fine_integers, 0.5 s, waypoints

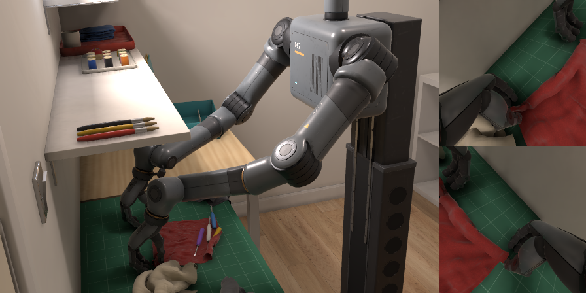R 614 -156 805, -27 -4 -96, 95 13 -27, 24, tips 16 27 124, 25 67 124, 6 67 125, -14 68 121. L 622 68 800, -24 5 -97, -95 20 25, 25, tips 16 -26 124, 25 -68 124, 6 -67 125, -14 -67 121. Base. Camera 732 1206 1581, -25 -89 -38, -95 29 -6
61388,-15559,80465,-19389,-22238,3094,2410,1642,2652,12387,2535,6708,12443,560,6716,12484,-1444,6776,12106,62166,6830,80030,18644,-23087,-2854,2464,1646,-2645,12388,2543,-6781,12413,560,-6737,12478,-1440,-6730,12072,0,0,0

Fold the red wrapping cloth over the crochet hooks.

63389,-16338,80388,-19456,-22314,2902,2934,1641,2441,12386,2537,6926,12443,560,6935,12484,-1451,7058,12108,64276,7329,79864,18738,-23148,-2740,3325,1645,-2433,12386,2659,-7758,12518,560,-7033,12477,-1442,-6949,12072,6,0,-5
